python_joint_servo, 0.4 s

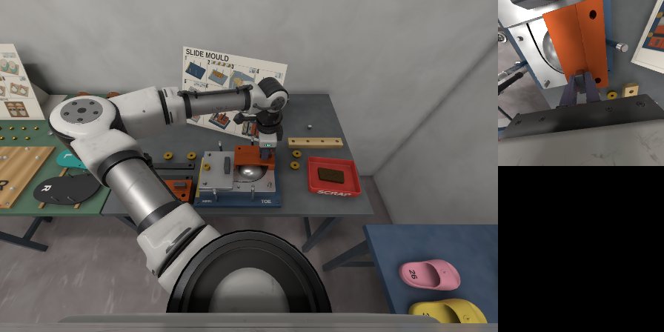R joints -52 101 95 119 -96 -81 24, 664 -51 94, 1 1 -100, 100 0 1, 16. Torso joints 647. Base. Head 0 54. Camera 243 0 608, 58 0 -81, 0 -100 0
arm.servo_j([-0.911, 1.759, 1.654, 2.083, -1.682, -1.410, 0.418])
arm.gripper.move(0.016)
torso.move(0.647)
base.move(0.000, 0.000, 0.000)
head.move(0.001, 0.949)

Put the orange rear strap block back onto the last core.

arm.servo_j([-0.912, 1.756, 1.653, 2.084, -1.683, -1.411, 0.418])
arm.gripper.move(0.033)
head.move(-0.001, 0.948)
